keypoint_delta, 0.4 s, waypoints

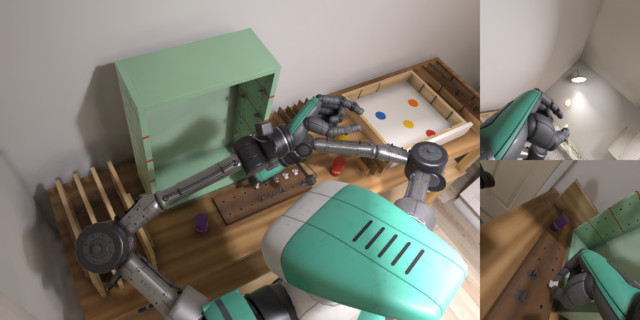R 165 1067 662, -14 98 15, -91 -7 -41, 2, tips 15 33 124, 16 57 126, 6 43 69, -10 41 61, -22 40 56. L 285 551 504, 97 -11 -20, -16 30 -94, 9, tips 15 -30 124, 15 -65 125, 7 -43 74, -10 -40 66, -22 -39 59. Base. Camera 1126, 8 81 57, 99 -10 0

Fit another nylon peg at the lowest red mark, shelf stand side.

R491449493493502482500501490t501504499i501495498m500500500r500500500l500500500 L500500500499501495501499504t500500500i500500500m500500500r500500500l500500500 B500500500
